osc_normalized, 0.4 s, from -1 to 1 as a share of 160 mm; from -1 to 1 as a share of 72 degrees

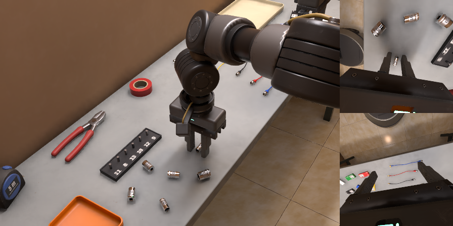R 497 31 942, 0 0 -100, 0 100 0, 110. L 580 411 812, 0 0 -100, 100 4 0, 26. Camera 245 907 1429, 48 -59 -65, -80 -59 -6

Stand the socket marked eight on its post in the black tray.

[0.000, 0.000, 0.000, 0.000, 0.000, 0.000, -1.00, -0.004, -0.003, 0.022, -0.180, -0.003, -0.006, 0.52]
